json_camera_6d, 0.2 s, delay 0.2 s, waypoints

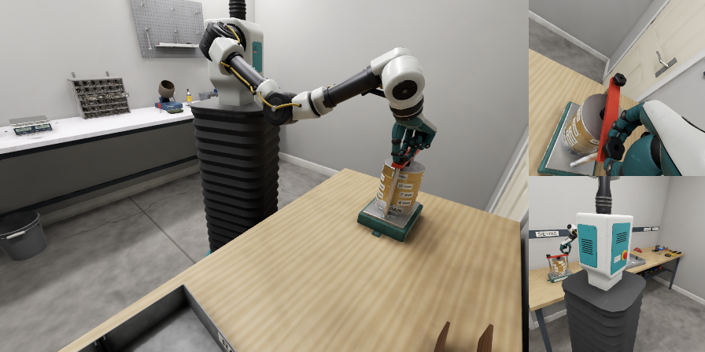R 367 -54 635, 0 89 45, 86 -23 45, 24, tips 13 27 124, 24 65 125, 6 67 125, -10 40 63, -21 39 56. Base. Camera 484, 0 -89 -45
{"arm": {"position": [0.367, -0.054, 0.635], "rotation": [-0.509, -0.391, 0.767, 0.861, -0.229, 0.454], "gripper": 0.024, "thumb": [0.013, 0.027, 0.124], "index": [0.024, 0.065, 0.125], "middle": [0.006, 0.067, 0.125], "ring": [-0.010, 0.040, 0.063], "little": [-0.021, 0.039, 0.056]}, "base": [0.000, 0.000, 0.000]}

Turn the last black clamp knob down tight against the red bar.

{"arm": {"position": [0.367, -0.055, 0.633], "rotation": [0.145, -0.446, 0.883, 0.989, 0.066, -0.128], "gripper": 0.009, "thumb": [0.019, 0.059, 0.111], "index": [0.021, 0.048, 0.119], "middle": [0.006, 0.049, 0.118], "ring": [-0.010, 0.040, 0.059], "little": [-0.021, 0.040, 0.053]}, "base": [0.000, 0.000, 0.000]}
